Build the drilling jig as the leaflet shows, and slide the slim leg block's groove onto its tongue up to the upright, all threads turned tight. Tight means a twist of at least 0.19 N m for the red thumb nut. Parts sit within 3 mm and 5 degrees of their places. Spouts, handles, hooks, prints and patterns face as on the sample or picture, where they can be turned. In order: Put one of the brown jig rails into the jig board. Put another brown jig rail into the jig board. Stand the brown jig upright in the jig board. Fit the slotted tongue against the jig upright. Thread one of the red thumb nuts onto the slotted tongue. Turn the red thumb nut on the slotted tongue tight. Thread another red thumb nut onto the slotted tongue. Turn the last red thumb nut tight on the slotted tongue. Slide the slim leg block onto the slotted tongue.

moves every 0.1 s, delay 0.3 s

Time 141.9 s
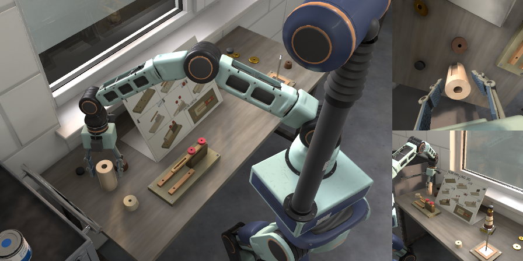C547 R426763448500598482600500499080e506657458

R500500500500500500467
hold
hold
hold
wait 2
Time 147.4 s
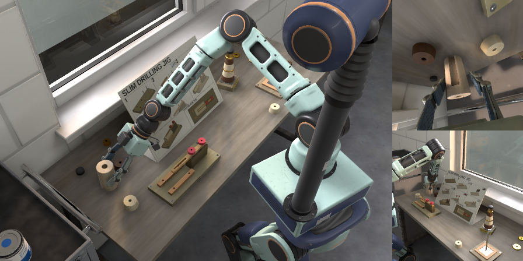C547 R428764448438570465549500413062e532656496

hold
hold
R500491500
R502482499501500499500
R508478497506499495500
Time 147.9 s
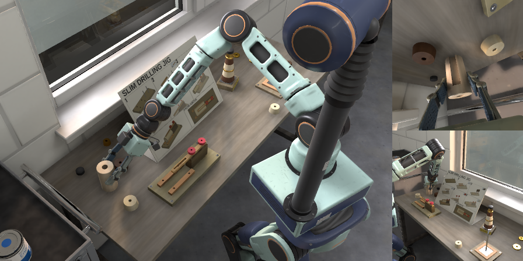C547 R428764448438570465549500413055e532656496

R514481494512499491500
R517487493516499487500
R518494493518498485500
R518497493520498484500e485469413
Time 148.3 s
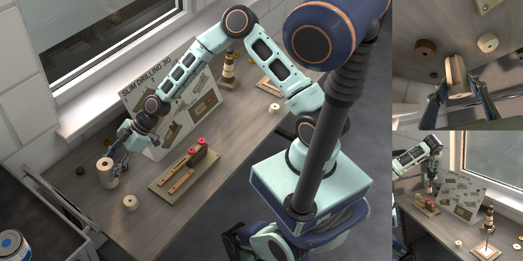C547 R429759447441573467550501413055e532647491

R520498492521497483500e489482420
R523500493521497481500e490492427
R524501492521497479500
R525500491522496478500
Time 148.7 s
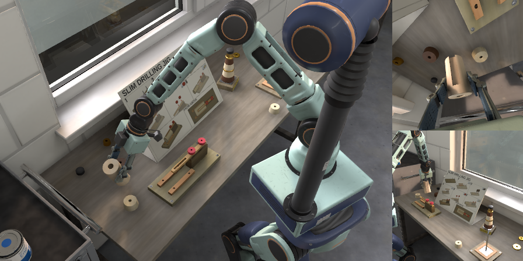C547 R437756444459590485554512417055e526628457

R526501490521496477500
R526501490521496476500
R526501491520496475500
R526501490518496475500
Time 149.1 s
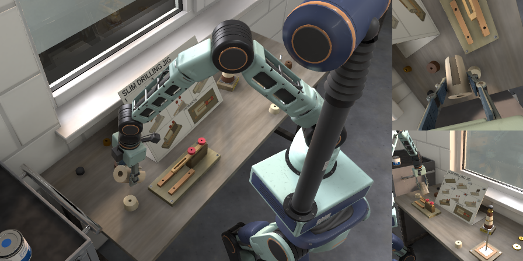C547 R447756440487598513563518425055e521628430

R527501490517496474500
R524502490515497475500
R519506492512498480500
R513510495508499486500
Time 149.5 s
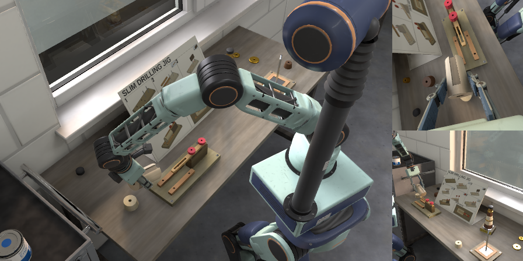C547 R459757435521589540573513433055e513640414

R508515498504500493500
R504518499
R501514500
R500508500
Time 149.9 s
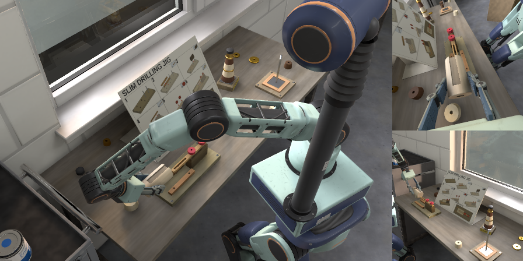C547 R468760432544570556578501437055e506660406

R500505500
hold
R499501500
hold
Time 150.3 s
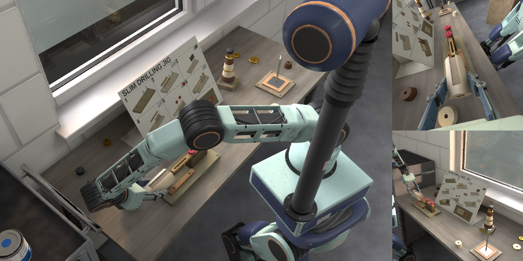C547 R468765432545570556578501437055e505662406

hold
R502501500
R503503500
R503504499499499500500
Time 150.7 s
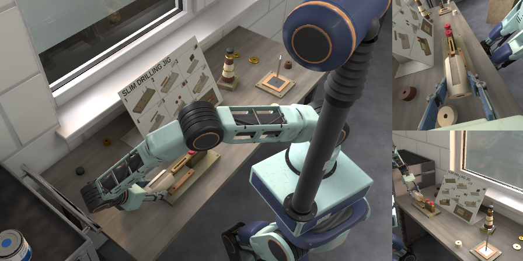C547 R468766432545570556578501437055e505663406

R503504499
R503503501
R503503502
R503502504
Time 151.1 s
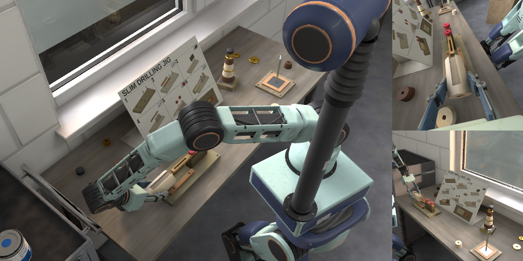C547 R469767432544570556578500438055e505662406

R504501505
R505500507
R506500509
R508500511
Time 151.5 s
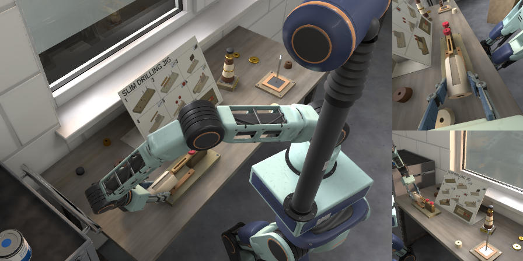C547 R470769432544570556578500438055e505662406

R509500512
R511500514
R512500515
R512500515e502493503
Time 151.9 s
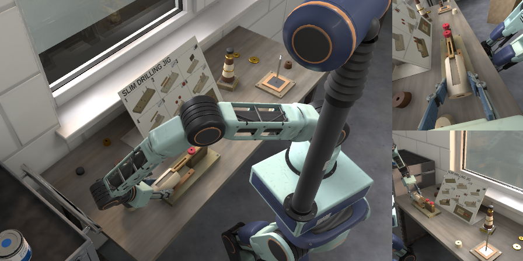C547 R474769436544570556578500438055e506658408

R512500515e502494502
R511501514e502494502
R511501513
R509501511
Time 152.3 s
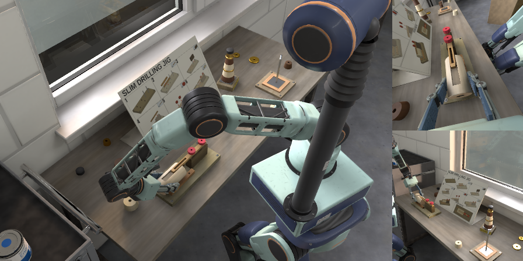C547 R479768443544571556578500438055e507654409

R507501509
R506501507
R505501506
hold
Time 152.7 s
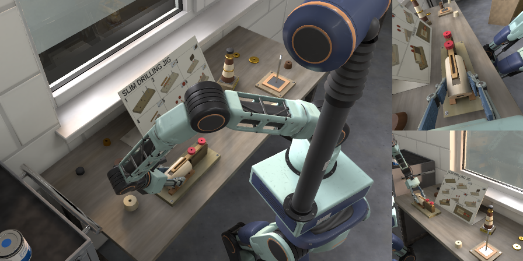C547 R482768448544571556578501438055e508652410

hold
R503501504
R505501506
hold
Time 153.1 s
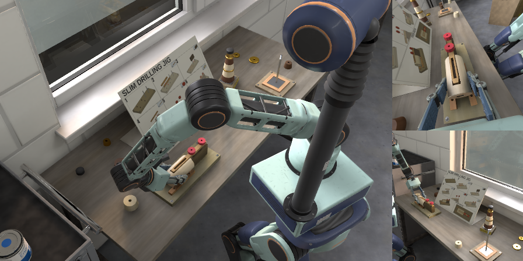C547 R484768449544571556578501438055e508650411

hold
R503501503
R501500502501500499525
R501500501
hold
